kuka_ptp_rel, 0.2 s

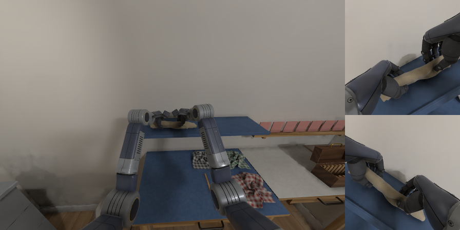R joints -3 65 -9 70 13 -76 9, 712 -78 1138, 34 21 -92, 93 11 36, 11, tips 15 32 125, 21 59 125, 4 58 125, -13 54 122, -27 54 109. L joints -14 64 3 67 4 -72 11, 717 26 1125, 33 -29 -90, -93 7 -36, 11, tips 15 -33 124, 21 -61 125, 4 -59 125, -13 -55 122, -28 -57 110. Torso joints 584. Base. Head -3 26. Camera 127 -5 1477, 90 -5 -44, -5 -100 0

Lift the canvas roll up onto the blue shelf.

R: PTP_REL {A1 -0.38, A2 2.98, A3 0.29, A4 -3.93, A5 0.67, A6 -3.72, A7 0.47}
R: GRIP(6.8)
L: PTP_REL {A1 0.13, A2 3.17, A3 0.45, A4 -3.88, A5 0.32, A6 -3.92, A7 0.86}
L: GRIP(9.3)
